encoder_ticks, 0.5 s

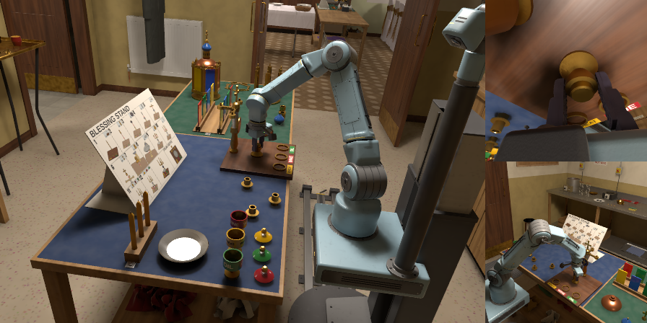R joints 70 35 45 111 -47 55 10, 428 -283 55, 1 0 -100, -53 -85 -1, 33. Torso joints 414. Base. Camera 331 1065 731, 9 -87 -48, -99 -14 6
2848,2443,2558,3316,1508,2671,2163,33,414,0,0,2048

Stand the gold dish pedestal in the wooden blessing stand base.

2847,2444,2557,3317,1508,2669,2164,46,414,0,0,2048
